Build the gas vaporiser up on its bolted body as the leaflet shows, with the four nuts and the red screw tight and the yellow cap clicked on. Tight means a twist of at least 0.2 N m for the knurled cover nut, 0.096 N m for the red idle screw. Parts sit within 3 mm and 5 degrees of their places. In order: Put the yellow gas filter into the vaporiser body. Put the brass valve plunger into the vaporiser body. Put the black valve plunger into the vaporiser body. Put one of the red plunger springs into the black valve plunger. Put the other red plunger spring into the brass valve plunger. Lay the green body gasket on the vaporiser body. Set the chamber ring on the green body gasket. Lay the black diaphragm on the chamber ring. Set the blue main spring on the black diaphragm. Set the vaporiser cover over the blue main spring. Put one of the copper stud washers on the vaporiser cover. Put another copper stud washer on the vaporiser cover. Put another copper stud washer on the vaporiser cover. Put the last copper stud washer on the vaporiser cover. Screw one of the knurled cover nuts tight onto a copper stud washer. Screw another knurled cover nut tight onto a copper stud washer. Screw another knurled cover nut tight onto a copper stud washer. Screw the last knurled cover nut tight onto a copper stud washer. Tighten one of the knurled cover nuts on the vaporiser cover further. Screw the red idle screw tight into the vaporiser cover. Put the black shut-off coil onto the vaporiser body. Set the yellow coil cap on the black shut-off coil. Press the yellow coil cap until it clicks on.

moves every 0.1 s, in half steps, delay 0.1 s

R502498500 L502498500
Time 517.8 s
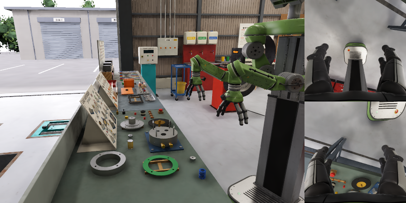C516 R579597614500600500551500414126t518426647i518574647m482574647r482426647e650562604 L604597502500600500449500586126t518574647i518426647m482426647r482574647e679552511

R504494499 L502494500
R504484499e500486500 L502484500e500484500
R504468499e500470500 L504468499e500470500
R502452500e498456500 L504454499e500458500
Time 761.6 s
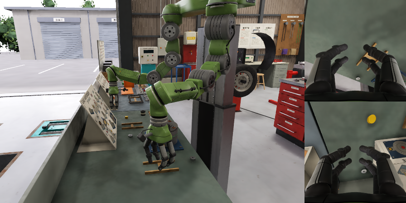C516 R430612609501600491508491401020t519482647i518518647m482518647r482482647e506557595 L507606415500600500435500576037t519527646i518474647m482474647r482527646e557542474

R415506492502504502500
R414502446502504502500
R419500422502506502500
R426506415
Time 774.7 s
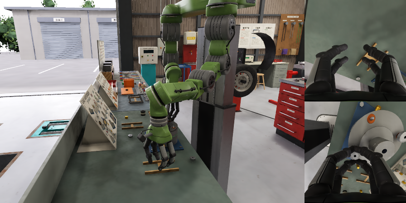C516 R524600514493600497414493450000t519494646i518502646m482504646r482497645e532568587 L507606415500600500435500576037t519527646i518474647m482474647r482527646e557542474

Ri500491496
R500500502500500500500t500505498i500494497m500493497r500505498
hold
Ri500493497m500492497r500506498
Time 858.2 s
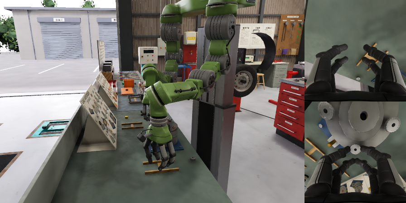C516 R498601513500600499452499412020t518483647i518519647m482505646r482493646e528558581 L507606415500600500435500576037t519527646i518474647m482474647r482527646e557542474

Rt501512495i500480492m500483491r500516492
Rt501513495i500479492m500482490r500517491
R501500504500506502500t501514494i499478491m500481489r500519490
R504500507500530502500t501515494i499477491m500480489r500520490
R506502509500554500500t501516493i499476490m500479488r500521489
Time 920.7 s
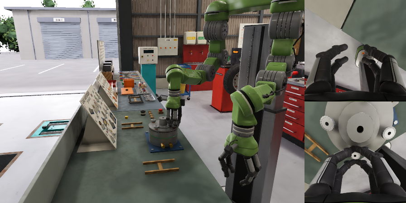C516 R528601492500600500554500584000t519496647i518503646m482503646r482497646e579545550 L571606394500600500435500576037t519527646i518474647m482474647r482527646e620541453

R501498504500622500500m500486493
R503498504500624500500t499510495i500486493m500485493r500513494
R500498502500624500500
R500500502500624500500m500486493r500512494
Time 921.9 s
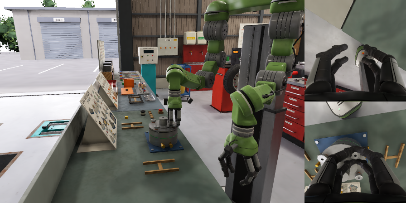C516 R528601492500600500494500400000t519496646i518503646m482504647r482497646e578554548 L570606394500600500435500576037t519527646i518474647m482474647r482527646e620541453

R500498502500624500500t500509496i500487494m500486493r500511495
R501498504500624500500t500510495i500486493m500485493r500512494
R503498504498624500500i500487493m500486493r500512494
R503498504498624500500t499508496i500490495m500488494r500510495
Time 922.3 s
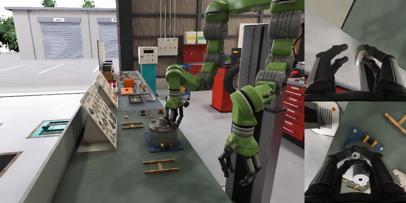C516 R528601492500600501419501441000t519496647i518503646m482505647r482497646e577557548 L570606394500600500435500576037t519527646i518474647m482474647r482527646e620541453

R503498504500592500500i500488494m500487493r500510495
R500498502500546500500t499509495i500487493m500485492r500512494
Ri500486493
Ri500487493m500486493
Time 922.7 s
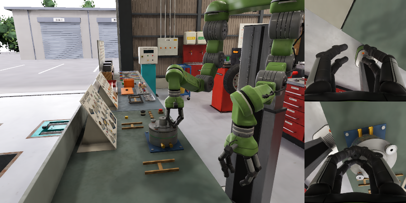C516 R528601492500600500400500501000t519496646i518503646m482505647r482497646e577559547 L570606394500600500435500576037t519527646i518474647m482474647r482527646e620541453

Rt500509496i500488494m500487494r500510495
R500496502t500507497i500490495m500489495r500508496
R500492502t500501499i500498498m500497498r500501499
R503488504500470500500t500495500i500506500m500505500r500494501
R502484502500422500500t499493500i500508501m500507500r500492501e500480500
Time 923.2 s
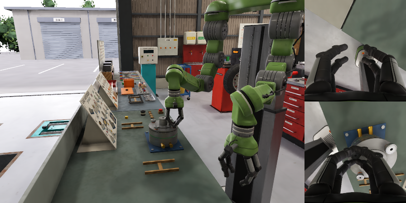C516 R528600492500600500400500500000t519496646i518503646m482504646r482497646e577559547 L570606394500600500435500576037t519527646i518474647m482474647r482527646e620541453

R502484502500388500500t499492501i500509501m500508501r500491501e500474500
R503488504500378500500t500496500i500505500
R501492504500378500500t500499500i500502500m500502500r500498500
R500496502500378500500
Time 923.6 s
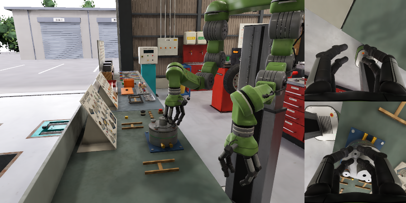C516 R528598492500600500421500438008t518488647i518512646m482512647r482488647e577555548 L571606394500600500435500576037t519527646i518474647m482474647r482527646e620541453

R500500502500378500500i500499500r500501500
R500500502500376500500
R500498502500376500500
R501498504500376500500
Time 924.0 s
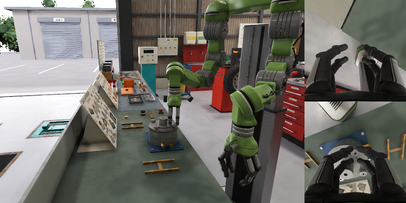C516 R528597492500600500497500400007t518488646i518512646m482512646r482488647e578552548 L570606394500600500435500576037t519527646i518474647m482474647r482527646e620541453

R503502504500376500500
R500508502500378500500
R500514502500378500500e502482502
R500516502500378500500
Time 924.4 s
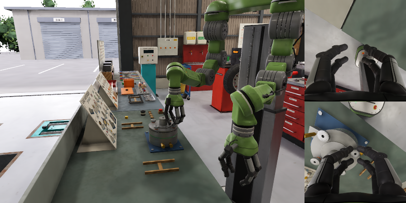C516 R528598492500600500575500434007t518488646i518511646m482512646r482488647e578550549 L571606394500600500435500576037t519527646i518474647m482474647r482527646e620541453

R503510504500408500500
R502504502500456500500
R500500502500488500500
R500500502
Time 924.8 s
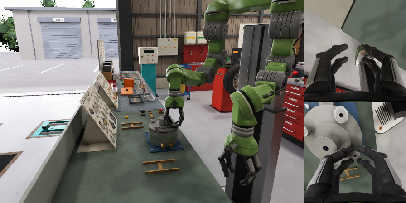C516 R528601492500600501600500491006t518489646i518511646m482512646r482488647e579547549 L571606394500600500435500576037t519527646i518474647m482474647r482527646e620541453

hold
Rt500504500i500496500m500495500r500505500
hold
Rt500504500i500496500m500495500r500505500
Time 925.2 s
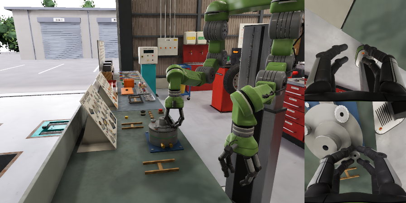C516 R528601492500600501600500491003t518491646i518510646m482510647r482490647e579547549 L570606394500600500435500576037t519527646i518474647m482474647r482527646e620541453

Rt500504500i500495500m500495500r500501500
Rt500503499i500495498m500494498r500506497
Rt500509496i500487494m500487494r500515494
Rt500514493i500480489m500480489r500522489
Rm500480489
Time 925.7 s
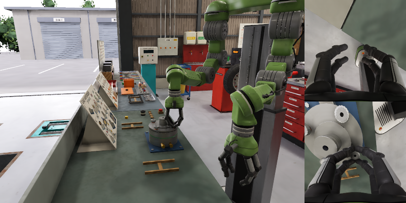C516 R528601492500600501600500491000t518494646i518506646m482506647r482493647e579547549 L570606394500600500435500576037t519527646i518474647m482474647r482527646e620541453

R501498504498528500500i500481490
R501498504498570500500t500509496i500487494m500486493r500514493
R501498504500600500500
R501498504500610500500t500510495i500486493r500515492
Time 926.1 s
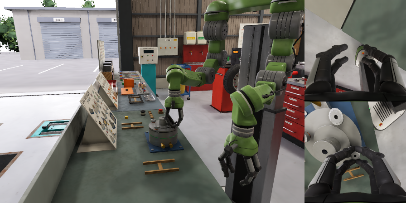C516 R528601492500600500595500470000t519495646i518506646m482506646r482495646e579548550 L570606394500600500435500576037t519527646i518474647m482474647r482527646e620541453

R501498504500612500500t500511495i500484492m500483492r500517492
R501498504500612500500t500512494i500482491m500481490r500519490
R503498504500612500500t500513493i500481490m500480489r500520489
R503498504500612500500
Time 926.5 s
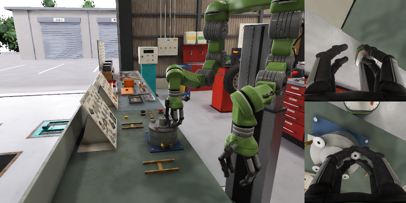C516 R528601492500600500546500411000t519495646i518506646m482506646r482495646e579552549 L570606394500600500435500576037t519527646i518474647m482474647r482527646e620541453

R501498504500612500500
R501498504500612500500
R501498504500612500500r500519490
R501498504500612500500
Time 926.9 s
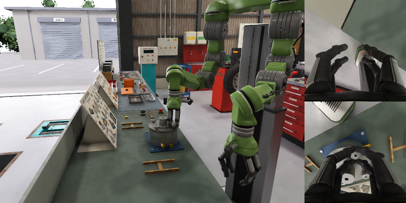C516 R528601492500600500469500405000t519495646i518506646m482506646r482495646e578555548 L570606394500600500435500576037t519527646i518474647m482474647r482527646e620541453

R501498504500610500500
R501498504500610500500
R501498504498596500500e498504498
R501498504498572500500
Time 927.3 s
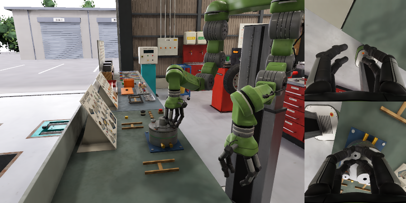C516 R528601492501600501411501455000t519495646i518505646m482506646r482495646e578557548 L571606394500600500435500576037t519527646i518474647m482474647r482527646e620541453

R501498504500554500500m500481490
R501498504500548500500
R499498504500546502500
R501498504500530500500
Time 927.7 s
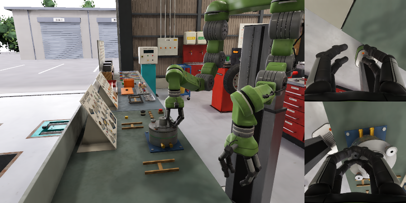C516 R528601492501600500400501499000t519496645i518503645m482506646r482496646e577558548 L571606394500600500435500576037t519527646i518474647m482474647r482527646e620541453

Rt499510495i500489494m500484492r500514492
Rt499513493i500487493m500482490r500516491
Rt500512494i500489494m500483491r500515492
Rt500510495i500492496m500486493r500513493
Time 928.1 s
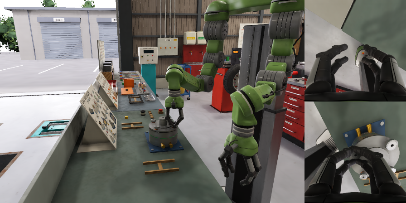C516 R528600492501600500401501512000t519494646i518500643m482505646r482497645e577560547 L570606394500600500435500576037t519527646i518474647m482474647r482527646e620541453

Rt500508496i500495498m500489495r500510495
R499498504t500503498i500501500m500495497r500504498
R499494504t500494499i500512502m500507499r500492500
R499486504t500488499i500520503m500514500r500484500
R500478502500492500500t500488500i500519503m500516501r500485501
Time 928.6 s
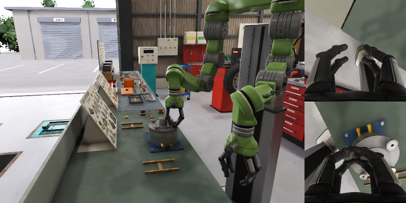C516 R528600492501600500401501512000t519490647i518503643m482506646r482494646e577559547 L571606394500600500435500576037t519527646i518474647m482474647r482527646e620541453

R498484502500452500500m500517502
R499494504500408500500m500515502
R497498505500384500500m500514502r500498500
R499500504500378500500m500509501
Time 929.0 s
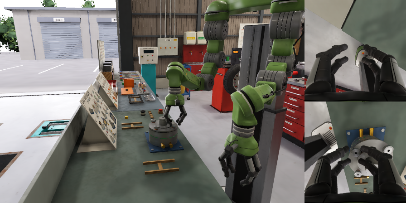C516 R528597492500600500402500480027t519479647i518521646m482519646r482480647e577557547 L571606394500600500435500576037t519527646i518474647m482474647r482527646e620541453

R500500502500380498500m500499500
R502498502500380500500m500495500
R502496502500378500500
R505498503500378500500m500497500
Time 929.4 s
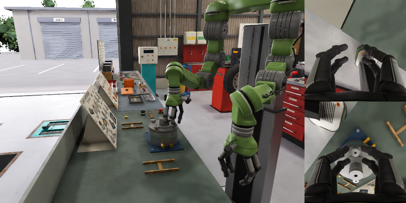C516 R528597492500600500451500413027t519478647i518522646m482525647r482479646e577555548 L570606394500600500435500576037t519527646i518474647m482474647r482527646e620541453

R502498502500378500500
R500500502500380500500
R500500502500380498500
R491502504500378500500
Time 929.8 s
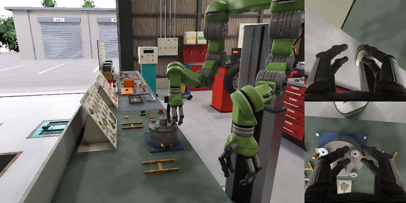C516 R529597492500600500534500406027t519478647i518522646m482522647r482479646e578552548 L571606394500600500435500576037t519527646i518474647m482474647r482527646e620541453

R493504504500378498500r500497501
R496502503500380498500
R502498502500378500500
R505498503498378500500
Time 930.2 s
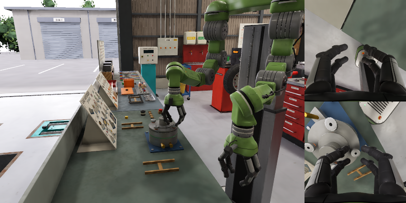C516 R528597492500600500593500465027t519478647i518522646m482522647r482478647e578549549 L570606394501600500435500576037t519527646i518474647m482474647r482527646e620541453

R505498503498378500500
R503498504500380500500
R508498498500380500500
R511500496500380500500
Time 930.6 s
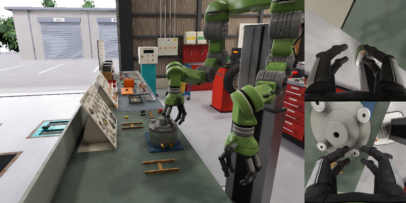C516 R528597492500600500588500548027t519479647i518522646m482522647r482478647e579546549 L571606394500600500435500576037t519527646i518474647m482474647r482527646e620541453

R516500499500378500500
R519498504500380500500
R517498513498380500500
R512500518498388500500
